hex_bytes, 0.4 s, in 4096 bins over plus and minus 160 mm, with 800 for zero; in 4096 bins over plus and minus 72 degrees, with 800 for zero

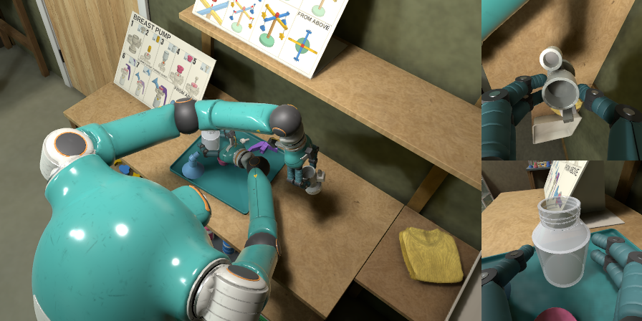R -34 1128 957, -63 31 71, 75 0 66, 73, tips 0 -45 145, 12 45 147, -12 45 147. L 232 922 677, 39 92 6, 51 -27 82, 35, tips 0 26 145, 12 -26 146, -12 -26 146. Base. Camera 1176, 5 79 61, 100 -6 0

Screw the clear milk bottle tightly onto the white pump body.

8008008008008008008298008358008007B48008007B5800800800800800800800D78800800800800800800800800800800800800
